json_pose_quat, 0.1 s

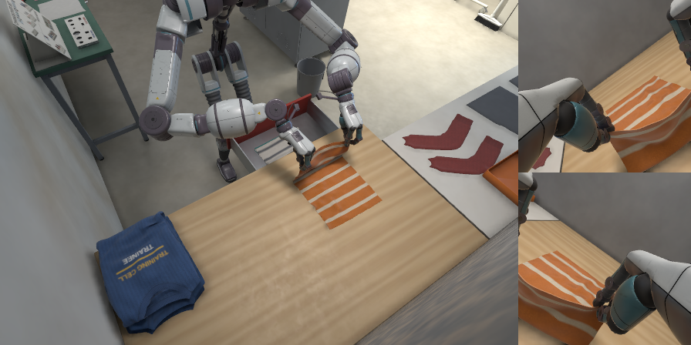R 754 -36 936, 26 3 -96, 96 12 27, 0, tips 21 43 151, 35 55 152, 6 56 152. L 747 191 936, 27 -3 -96, -96 11 -27, 0, tips 18 -52 152, 33 -60 154, 5 -60 153. Base. Camera 1301 -560 1971, -49 28 -83, 50 87 0
{"right": {"position": [0.754, -0.036, 0.936], "rotation": [0.089, 0.655, 0.744, 0.101], "gripper": 0.000, "thumb": [0.021, 0.043, 0.151], "index": [0.035, 0.055, 0.152], "middle": [0.006, 0.056, 0.152]}, "left": {"position": [0.747, 0.191, 0.936], "rotation": [0.091, -0.659, 0.740, -0.101], "gripper": 0.000, "thumb": [0.018, -0.052, 0.152], "index": [0.033, -0.060, 0.154], "middle": [0.005, -0.060, 0.153]}, "base": [0.000, 0.000, 0.000]}

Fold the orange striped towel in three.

{"right": {"position": [0.769, -0.036, 0.927], "rotation": [0.058, 0.662, 0.745, 0.067], "thumb": [0.024, 0.063, 0.144], "index": [0.028, 0.044, 0.147], "middle": [0.007, 0.051, 0.150]}, "left": {"position": [0.762, 0.192, 0.928], "rotation": [0.060, -0.659, 0.747, -0.065], "thumb": [0.025, -0.078, 0.141], "index": [0.028, -0.041, 0.145], "middle": [0.007, -0.054, 0.150]}}
